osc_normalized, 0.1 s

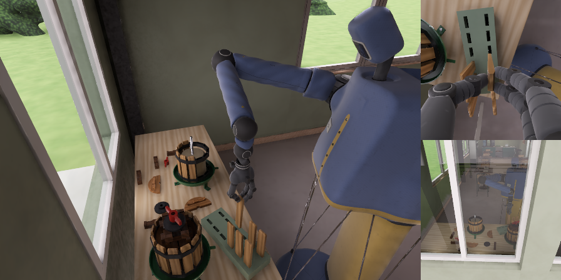R 499 104 294, 0 0 -100, -80 -60 0, 6, tips 0 -14 175, 15 13 178, -15 14 177. Base. Camera 471 882 1095, 17 -83 -54, -98 -18 -4

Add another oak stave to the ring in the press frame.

[0.085, -0.101, 0.061, 0.000, -0.002, -0.109, 1.00, 0.000, 0.000, 0.000, 0.000, 0.000, 0.000, 0.000, 0.000, 0.000, 0.000, 0.000, 0.000]
